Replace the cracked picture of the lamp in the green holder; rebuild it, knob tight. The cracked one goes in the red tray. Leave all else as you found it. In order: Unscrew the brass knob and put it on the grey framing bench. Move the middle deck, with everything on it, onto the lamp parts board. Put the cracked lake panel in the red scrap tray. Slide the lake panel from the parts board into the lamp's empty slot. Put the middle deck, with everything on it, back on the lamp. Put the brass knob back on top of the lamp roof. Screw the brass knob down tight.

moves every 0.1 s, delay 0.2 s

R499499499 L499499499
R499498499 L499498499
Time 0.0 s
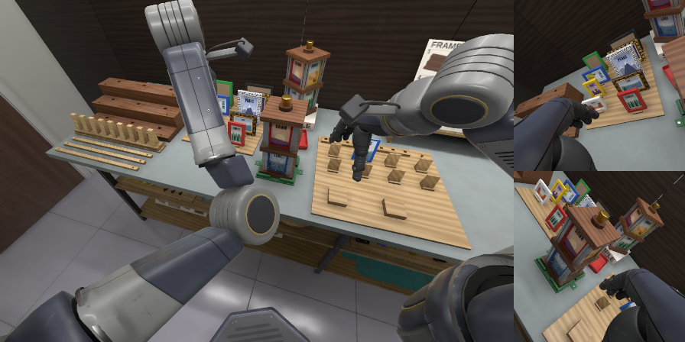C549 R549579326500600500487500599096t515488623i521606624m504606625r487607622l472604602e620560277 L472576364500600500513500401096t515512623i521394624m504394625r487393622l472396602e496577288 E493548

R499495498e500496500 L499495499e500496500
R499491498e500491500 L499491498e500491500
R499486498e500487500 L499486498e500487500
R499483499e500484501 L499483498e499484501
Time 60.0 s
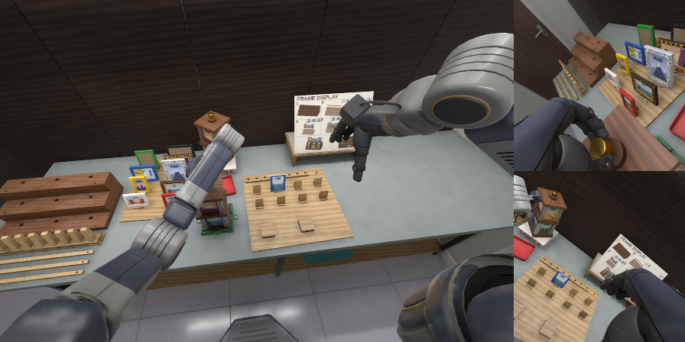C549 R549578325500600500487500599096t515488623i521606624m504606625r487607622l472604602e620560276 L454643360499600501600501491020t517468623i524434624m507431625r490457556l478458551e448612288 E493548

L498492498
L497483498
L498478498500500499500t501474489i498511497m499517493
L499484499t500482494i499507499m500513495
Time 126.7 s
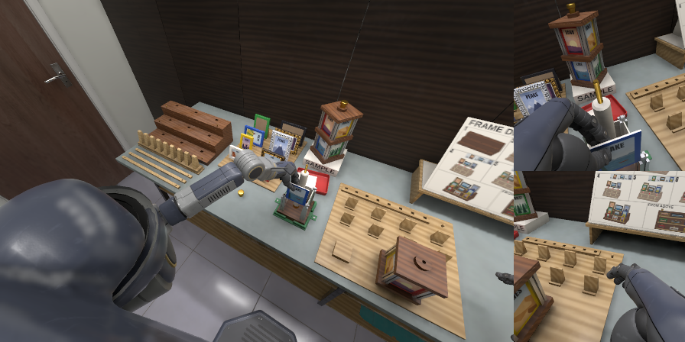C549 R665661269448581527547500588096t515469612i521624612m504625613r487625609l471621588e614604198 L534645355541589483453505412000t516460624i524447626m507447625r489457556l478458551e432620303 E530548

L498520499
L499520499e501504494
L499520500e501503495
L498520500e501504495
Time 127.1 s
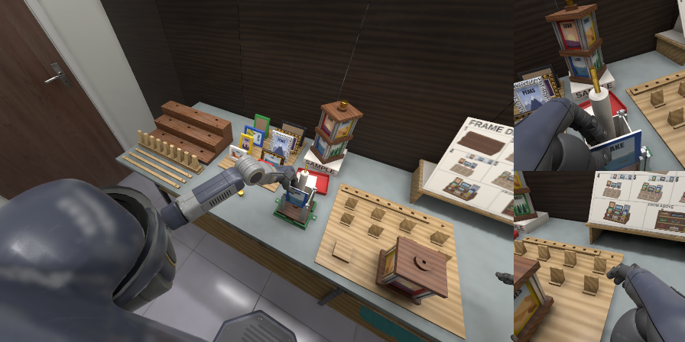C549 R665661269448581527547500588096t515469612i521624612m504625613r487625609l471621588e614604198 L534651355541589483453505412000t516460624i524447626m507447625r489457556l478458551e433622300 E530548

L498520499e502504495
L499520499e502504495
L499518499
L499515500t502486495m498508496
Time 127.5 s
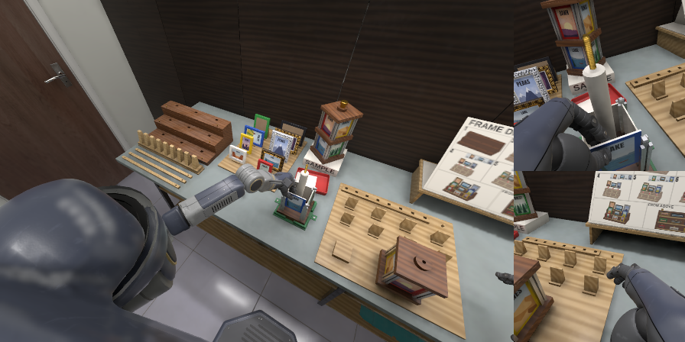C549 R665661269448581527547500588096t515469612i521624612m504625613r487625609l471621588e614604198 L533660355541589483453505412000t516460624i524447626m507447625r489457556l478458551e433623297 E530548

L499510500
L499506499
L498503499
L499501499
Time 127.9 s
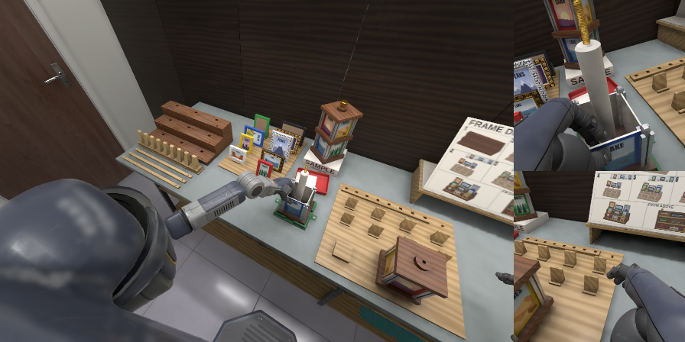C549 R665661269448581527547500588096t515469612i521624612m504625613r487625609l471621588e614604198 L534667355541589483453505412000t516460624i524447626m506447625r489457556l478458551e434625296 E530548

hold
hold
Lt501489496i498506497m500506497
Lt500496499i499502499m500502499
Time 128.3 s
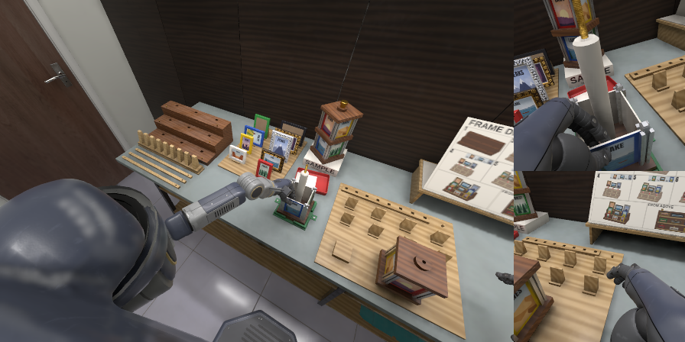C549 R665661269448581527547500588096t515469612i521624612m504625613r487625609l471621588e614604198 L534668355541589483453505412000t515460624i524447626m505447625r489457556l478458551e435625296 E530548

Lt500501500i500499500m500499500
Lt500502500i500498500m500498500
Lt500503500i500497500m500497500
Lt500504500i500496500m500496500
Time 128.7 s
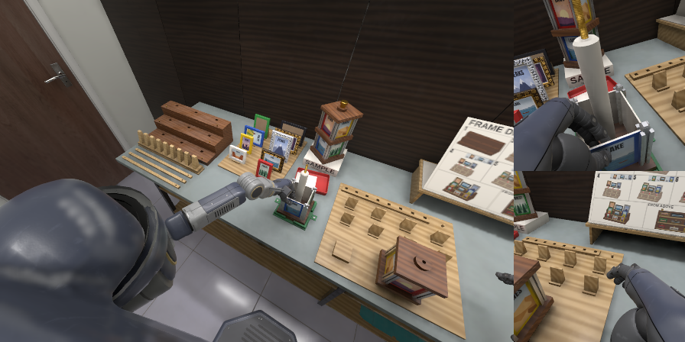C549 R665661269448581527547500588096t515469612i521624612m504625613r487625609l471621588e614604198 L534668355541589483453505412001t515462625i524446626m505446625r489457556l478458551e435625296 E530548

Lt500507500i500491500m500492500r500501502l501502502
Lr500502506l500501503
Li500495500m501495500r500501504l500501504
Lr500501503l500501503
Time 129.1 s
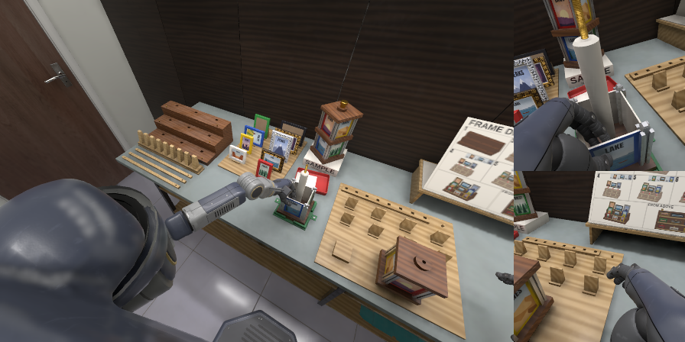C549 R665661269448581527547500588096t515469612i521624612m504625613r487625609l471621588e614604198 L534668355541589483453505412012t515467625i524440625m505440625r490458557l478459552e435625296 E530548

L498498500r500500502l501502504
L498490500
L498481499t500504500i500497500m500496500r500500502l501501504
L496477495t500512500i500488500m500488500r500500502l500500502
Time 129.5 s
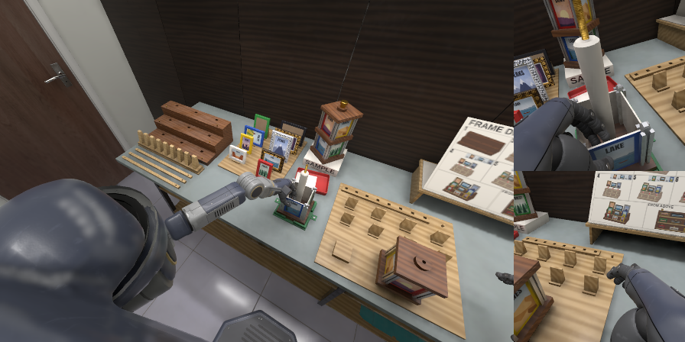C549 R665661269448581527547500588096t515469612i521624612m504625613r487625609l471621588e614604198 L533668355541589483453505412018t515470624i524437625m506437625r490459562l478461557e435625296 E530548

L493477489t500517500i500484500m500484500r500500502
L487478478m500487500r500500502e488502485
L481480467e484504474
L478480463e483503469
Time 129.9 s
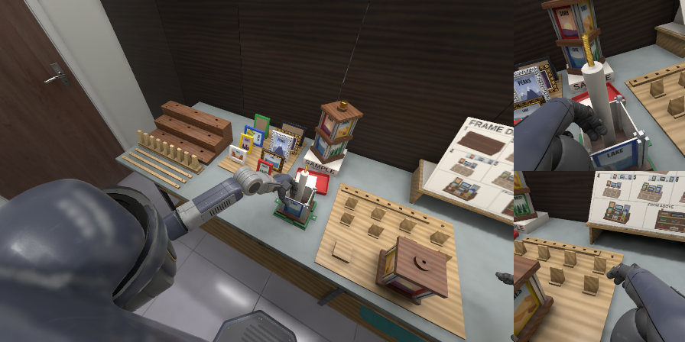C549 R665661269448581527547500588096t515469612i521624612m504625613r487625609l471621588e614604198 L532658351542590484454506412043t515482625i524424626m506424625r490459564l478461559e433625295 E530548

L479481465e483500472
L487489478
hold
hold
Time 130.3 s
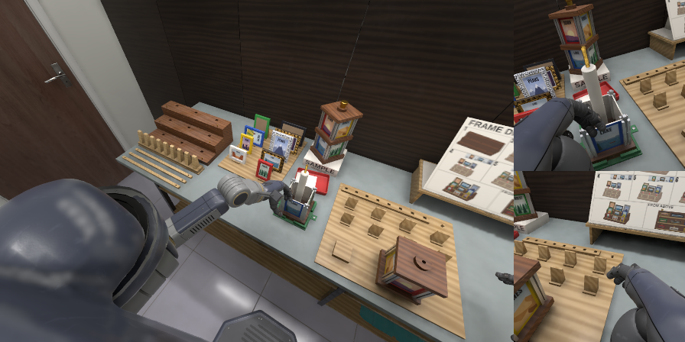C549 R665661270448581527547500588096t515469612i521624612m504625613r487625609l471621588e614604198 L524649337542589484454506411052t515487624i524420625m506420625r490459565l478461559e426626282 E530548

hold
hold
hold
L498499498
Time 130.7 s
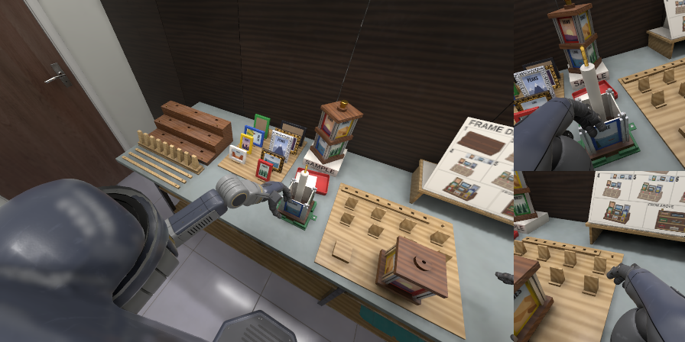C549 R665661270448581527547500588096t515469612i521624612m504625613r487625609l471621588e614604198 L523650336541589483453505412052t515487624i524420625m506420625r490459565l478461559e425626281 E530548

hold
L498500499
hold
hold
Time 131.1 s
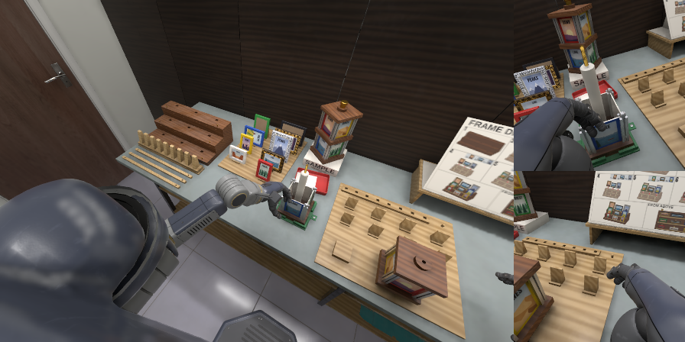C549 R665661270448581527547500588096t515469612i521624612m504625613r487625609l471621588e614604198 L523650336541589484453505412052t515487624i524420625m506420625r490459565l478461559e425626281 E530548

hold
Lt500501500i500497500
Lt500512501i500484498m500491500r500500503l501500502
Lt500531495i499468492m499476496r499491530l501500517
Lt498540488i497459486m498459488r495455549l497480540
Lt498535484i497465484m498461485r496419537l492439539
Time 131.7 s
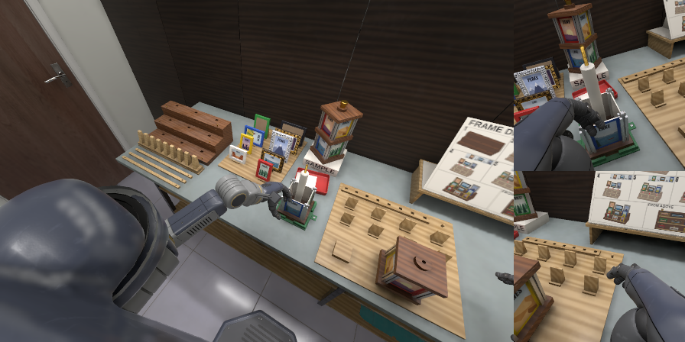C549 R665661270448581527547500588096t515469612i521624612m504625613r487625609l471621588e614604198 L523650336541589483453505412065t515494625i524411625m506415625r490460567l479461560e424626281 E530548

Lt499521486i498480488m498476488r499420511l490419511
Lt502510491m499487492l493433485
Lt502504495r502481491l498467479
Li500499499m500497498r501493496l500491491
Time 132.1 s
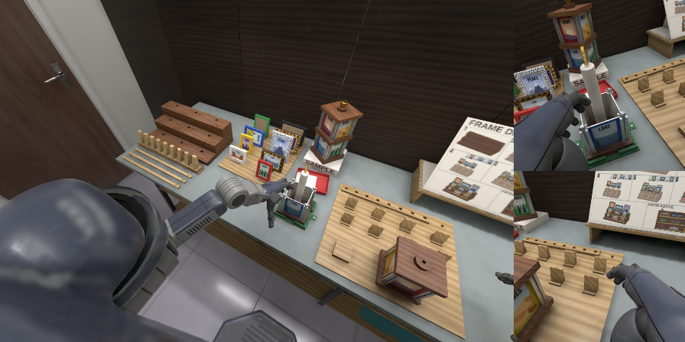C549 R665661270448581527547500588096t515469612i521624612m504625613r487625609l471621588e614604198 L523650336541589483453505412096t513534609i521372608m504374611r486380611l470395600e424626281 E530548

R489505504t500502501i500498501r500497503l501497503 L509501495500500499500t500495505i500504504m500505504r500503504l502500501
R473515513t500511506i500493503m500497501 L529505487499500499500t500496505r500504504
R462523519t500503502i500498501m500499500r500498502 L543507481498500499500i500505504m500505504r500506505
R459525521t500511506i500494503m500497501 L547508480498501498500t500497503i500505504m500505504r500504503l501503504
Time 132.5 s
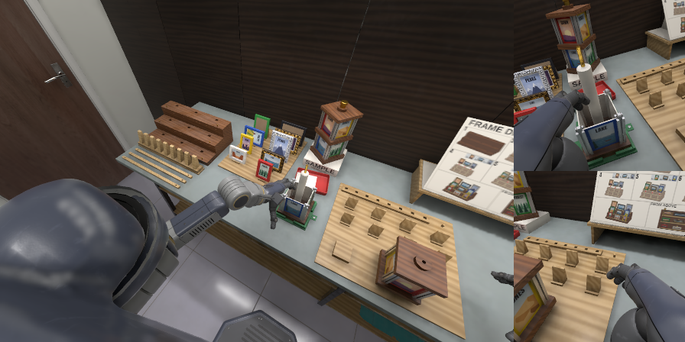C549 R662663271449581527547500588096t515470612i521623612m504625613r487624610l471620590e614605197 L527650335542589483453505412096t515534609i521372609m504372610r488372607l470377586e426626281 E530548

R459525521t501521508i500490504m500494502e480519495 L547508480498501498500t500497502i500504503m500503503
R459525521499500499500t501528510i500486506m500492503 L546509479498500498500t500497502l501503503
R468518516t500493497i500505498m500502500 L545510479499500498500t500499500m500501500e528503512
R484507507t499480491m500504500 L544512480499500498500t500499500e524498521
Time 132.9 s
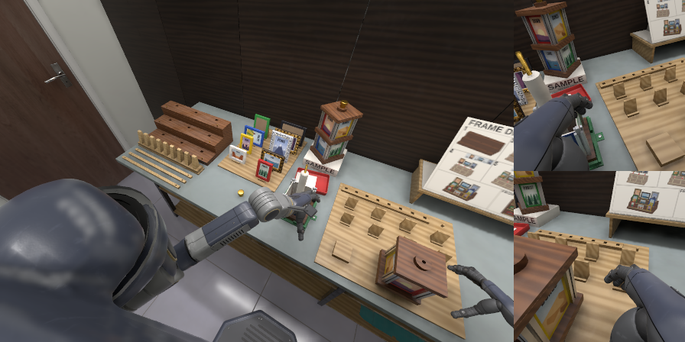C549 R644675281449582527547500588096t516487621i521613617m504619614r487623612l471618591e604615194 L548654326544588479452503412096t515530613i521378614m504378615r488377611l471381591e442633281 E530548

L544514481498500497500t500499500i500502501m500501500e525496524
L544517481498500497500t500494503i500504502m500502501e527495523
Ri500501500 L543519482499500498500t500490506i500507503m500504502e530493521
L542520482499500498500t500490505e533492518
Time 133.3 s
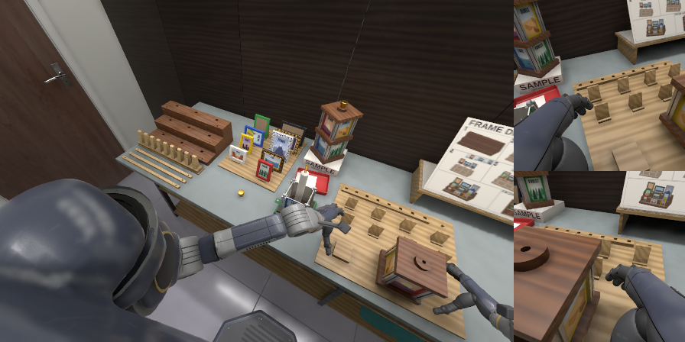C549 R638678284449582526547501588096t515474615i521621614m504622615r487623612l471618591e600619194 L568660317546586476452501412096t515528613i521379614m504379615r488377612l472383593e454633289 E530548

L542521483498500497500t500504498i500496499m500498500e535492515
L542521483498500497500e538490511
L542521483498500497500i500495498e541488507
L542522483499500497500i500499499m500499499e544487503
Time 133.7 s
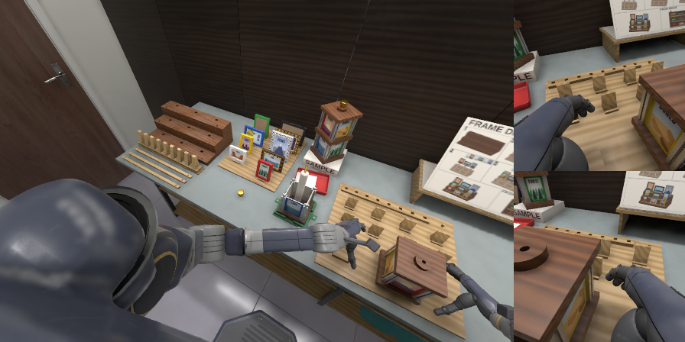C549 R638678284449582526547501588096t514473614i521621614m504622615r487623612l471618591e600619194 L587670309547584473451500413096t515522617i521382616m504380617r488377612l472383593e469630297 E530548

L532516487499500498500e536490499
L515505494
hold
hold
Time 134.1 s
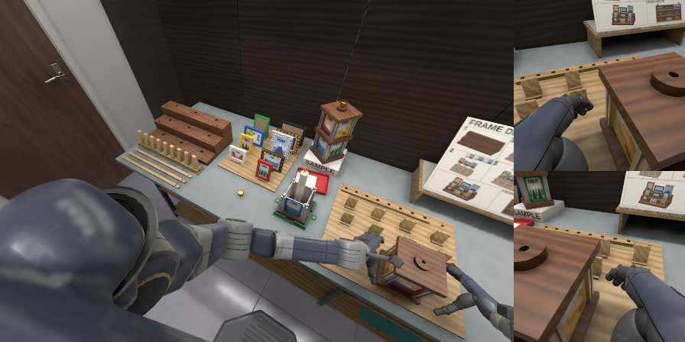C549 R638678284449582526547501588096t514473614i521621614m504622615r487623612l471618591e599619194 L603679302549582471451499413096t515528614i521379615m504378615r488377612l472383592e485625298 E530548

hold
hold
R499500500
L501499501
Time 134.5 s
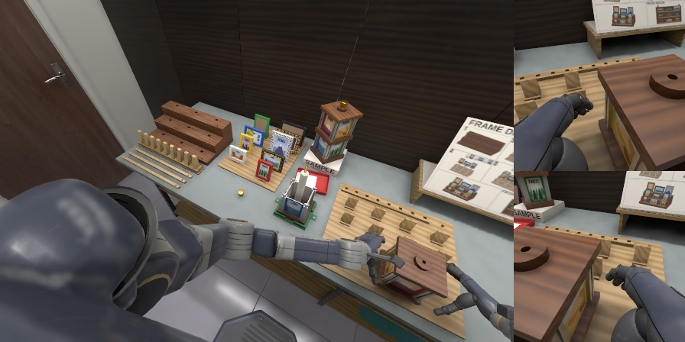C549 R638678283449582526547501588096t514473614i521621614m504622615r487623612l471618591e600619194 L603678302549582471451499413096t515528614i521379614m504378615r488377612l472383592e487625298 E530548

R499499500
hold
L498500500
hold
R498501500 L499501500
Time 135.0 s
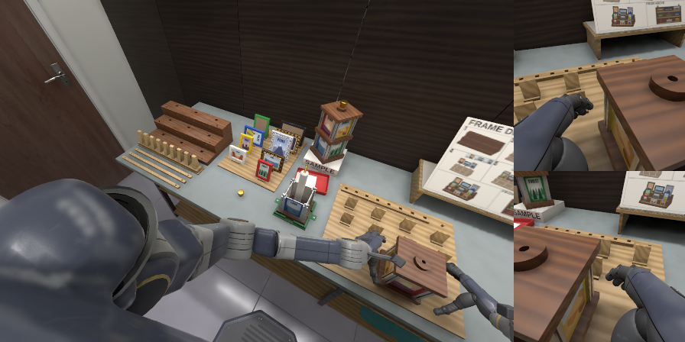C549 R638678284449582526547501588096t514473614i521621614m504622615r487623612l471618591e600619194 L604678303549582471451499413096t515528614i521379614m504378615r488377612l472383592e487624298 E530548

R493507503 L504508498
R489514506 L508515495
R488516507 L509515495
R489514506 L508513496
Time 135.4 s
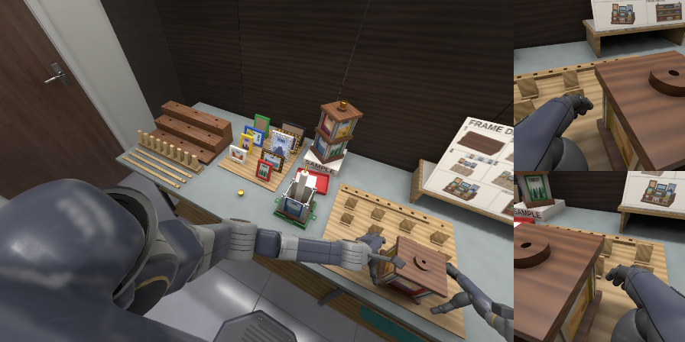C549 R637681285449582526547501588096t514473614i521621614m504622615r487623612l471618591e599619195 L605681302549582471451499413096t515528614i521379614m504378615r488377612l472383592e488624298 E530548

R492511504 L506510496
R493508502 L504508496
R493507502 L503507496
R494506502 L503506497
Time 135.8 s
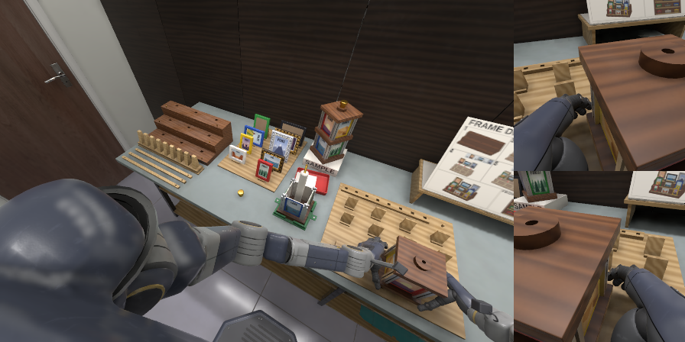C549 R633687287449582526547501588096t514473614i521621614m504622615r487623612l471618591e597622197 L609687300549582471451499413096t515528614i521379614m504378615r488377612l472383592e494623295 E530548

R495503500 L501503497
R496501498 L498501497
Rt501498499
hold
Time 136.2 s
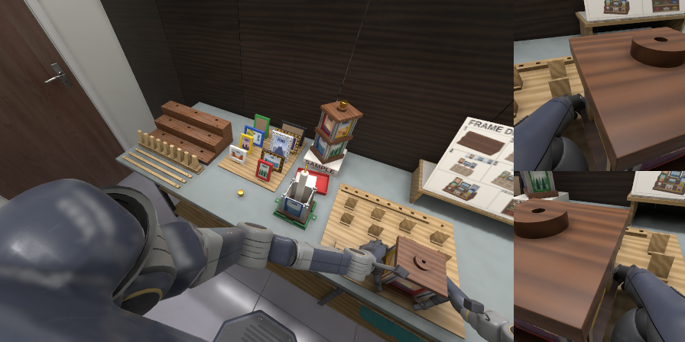C549 R631689288449582526547501588096t515473614i521621614m504622615r487623612l471618591e596623198 L610689299549582471451499413096t515528614i521379614m504378615r488377612l472383592e497622294 E530548

Rt501498499
Rt501500500m500492506r500491506l500493506 Lm500508506r500509506l500509507
Rm500489508r500487508l500490508 Lm500512508r500512508l500511508
Rm500488508r500488508l500490508 Lm500512508r500512508l500505504
Rt500506503i500496502m500500498r500499500l500500501 Lt500493503i500504502m500500498r500501501l499496497
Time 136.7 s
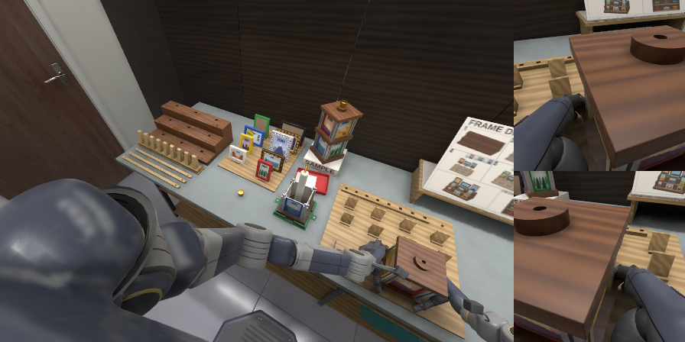C549 R631689287449582526547501588096t515471613i521622614m504621616r487621613l471617592e595623198 L610689299549582471451499413096t515528614i521378614m504379616r488379613l472385594e497622293 E530548

Rt500519508i500490504m500498497r500504498 Lt500480508i500510504m500501497r500497498l499493495
Rt501532511i500483506m500494498 Lt500467511i499517506m500505498
Rt501532509i499483506m500490501 Lt500468509i499518506m500510501
Rt501530507i499481507m501487503r500498501l500498501 Lt500469507i499520507m501514503r500502501l499500500
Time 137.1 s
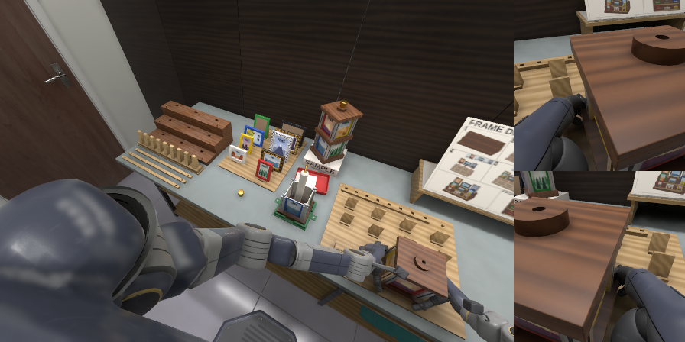C549 R631689287449582526547501588096t515476616i521619615m504618618r487613618l471611597e595623198 L610689299549582471451499413096t516524616i521381615m504382619r488386618l472391599e497622293 E530548

Ri498481507m501485504 Li499520508m501514504l500501500
R499500500501501500500i498481507 Li499520508m501514504
L499500499501500499500t500472506
hold
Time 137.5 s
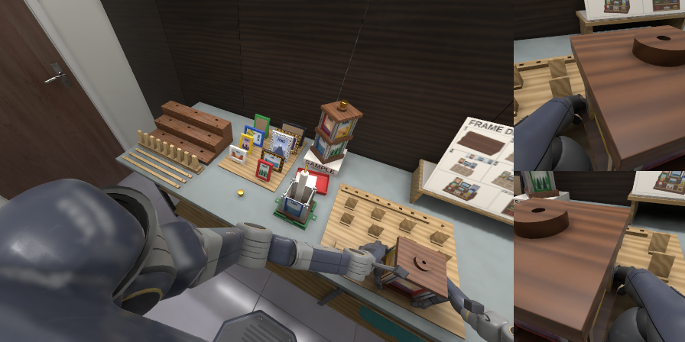C549 R631689287449582526546501589096t515483619i522616616m504617618r487614618l471610598e596623198 L610689299549582471451499413096t516517619i521383616m504383618r488386618l472391599e497622293 E530548

hold
hold
R498498500 L499498498
R498496500 L499496498
R498494500 L499494498
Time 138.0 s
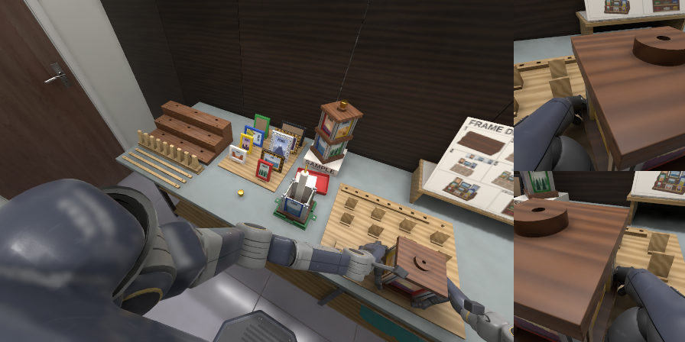C549 R631689287449582527547500588096t515482619i521616617m504617618r487613618l471610598e595623198 L610689299550582471451499413096t516518619i521383617m504384619r488387618l473393601e497622293 E530548

R498492500 L499492499t500473506i499521507
R499491500 L499491499
R499492499t502527506i499480506m501486503 L499492499
R499493499 L499494500
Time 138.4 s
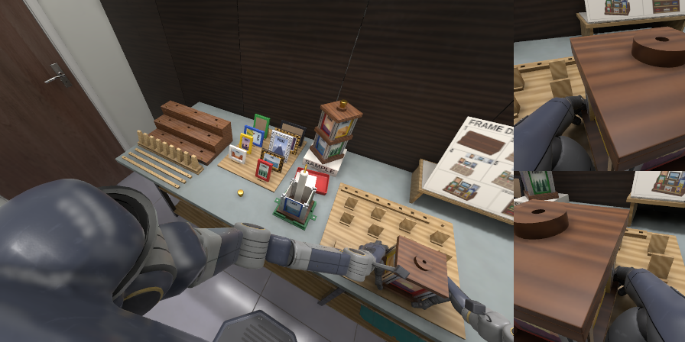C549 R630688287449582527547500588096t514481618i521617617m503616619r487613618l471610598e594623197 L609688299550582471451499413096t515518619i521383617m503384619r488387618l473393601e495623293 E530548

R499496500e505496500 L499496500
hold
hold
hold
